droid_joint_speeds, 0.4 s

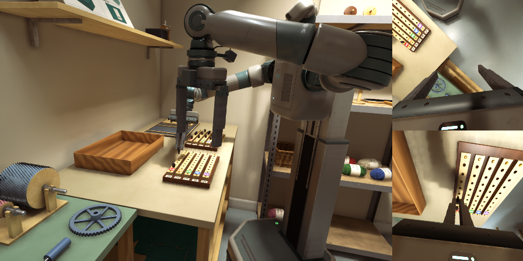R joints 68 26 -77 105 67 -72 10, 602 26 878, 17 40 -90, -92 40 0, 11. L joints 98 62 -85 92 -86 101 -119, 603 460 1065, 0 0 -100, -50 87 0, 128. Torso joints 711. Base. Camera 708 1022 1229, -17 -95 -26, -99 16 5

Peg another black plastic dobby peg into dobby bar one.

[-0.01, -0.01, 0.00, 0.00, 0.00, 0.01, -0.02, 0.95, 0.00, 0.00, 0.00, 0.00, 0.00, 0.00, 0.00, 0.00, 0.000, 0.000, 0.000, 0.000]
